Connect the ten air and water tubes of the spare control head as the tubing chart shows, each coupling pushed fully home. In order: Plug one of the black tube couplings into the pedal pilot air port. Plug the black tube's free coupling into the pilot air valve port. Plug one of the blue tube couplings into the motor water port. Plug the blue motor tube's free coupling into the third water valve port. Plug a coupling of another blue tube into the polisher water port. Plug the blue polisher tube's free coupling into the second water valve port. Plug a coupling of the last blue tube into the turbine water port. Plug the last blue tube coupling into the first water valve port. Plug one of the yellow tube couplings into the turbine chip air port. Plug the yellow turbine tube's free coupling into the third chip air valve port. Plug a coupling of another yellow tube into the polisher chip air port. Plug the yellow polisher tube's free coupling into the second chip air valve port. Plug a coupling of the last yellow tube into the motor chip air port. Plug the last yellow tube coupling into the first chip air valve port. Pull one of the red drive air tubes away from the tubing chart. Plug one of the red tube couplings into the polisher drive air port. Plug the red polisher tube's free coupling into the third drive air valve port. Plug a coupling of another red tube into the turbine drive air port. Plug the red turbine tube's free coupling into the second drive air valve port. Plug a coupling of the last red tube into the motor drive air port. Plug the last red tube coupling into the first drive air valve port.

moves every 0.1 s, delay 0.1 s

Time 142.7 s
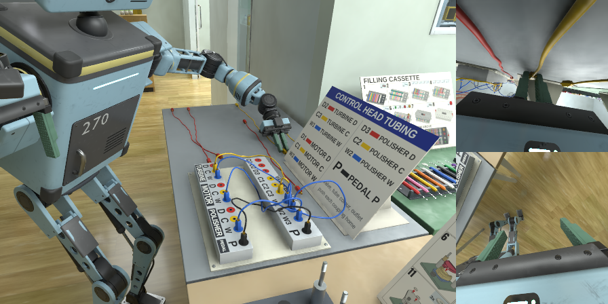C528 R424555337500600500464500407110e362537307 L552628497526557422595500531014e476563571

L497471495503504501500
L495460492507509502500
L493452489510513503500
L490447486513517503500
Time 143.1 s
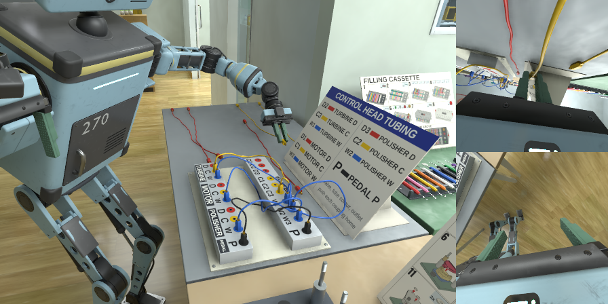C528 R424555337500600500464500407110e362537307 L550615495518563424597500522014e476558572

L485447480516519502500
L482451475517520501500
L480457468517522500500e528485475
L478466460517523499500e533484467
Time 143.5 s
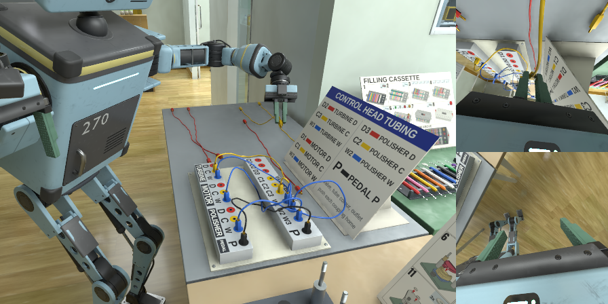C528 R424555337500600500464500407110e362537307 L543593486497579439600499495014e482552567

L478476454518523497500
L478485450518523495500
L479490449516523494500
L479495448516523492500
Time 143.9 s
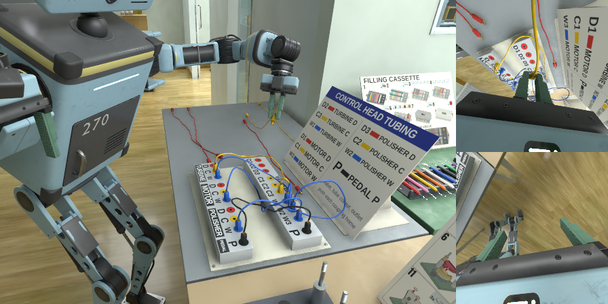C528 R424555337500600500464500407110e363537307 L534584466485592464592500462014e496546551

L480497449516523491500e524483441
L480497449514522490500e518481441
L480497448513523488500
L480498448513523487500
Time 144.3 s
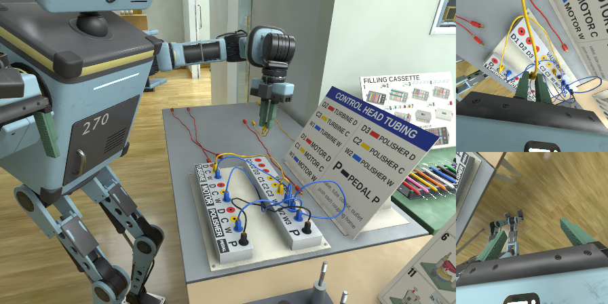C528 R424555337500600500464500407110e362537307 L525582444492599490574500433014e507540526

L480498449512523486500
L480497448510522485500
L480498448508522485500e492485440
L479498446507523484500e487484442
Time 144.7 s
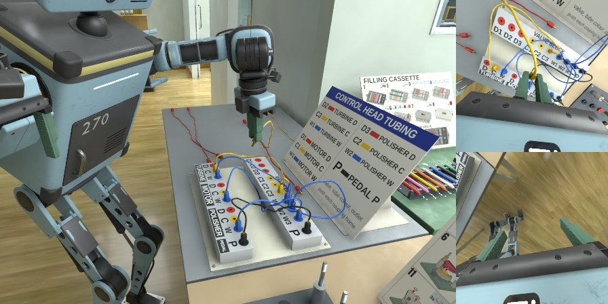C528 R424555337500600500464500407110e362537307 L516582422513599507548500412014e508534498

L479504447506522483500e484491446
L479514447504522483500e482499447
L482527453503521484500e483506456
L486541464501520484500e487515466
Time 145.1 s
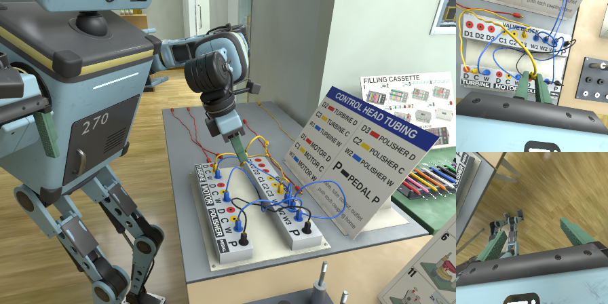C528 R424555337500600500464500407110e362536307 L507585399539592506517500401014e501530474

L491549477500518486500e493522479
L495548489499515489500e497522488
L498542495499510493500e499519494
L499533498499505497500
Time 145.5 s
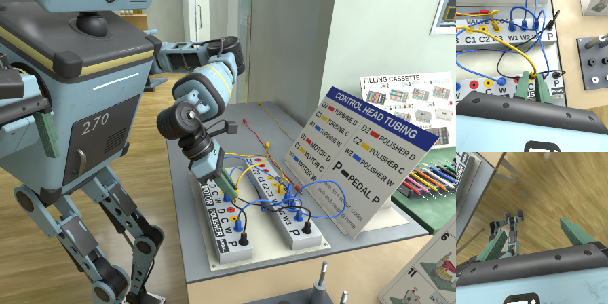C528 R424555337500600500464500407110e362537307 L504605391556583495493500400014e497537463

L499522499
hold
hold
L500500501
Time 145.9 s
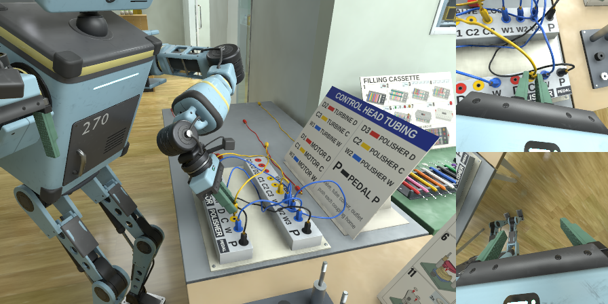C528 R424555337500600500464500407110e362537307 L503612390557582494490499400014e497543462

hold
hold
L500503500501500499500
L500505499
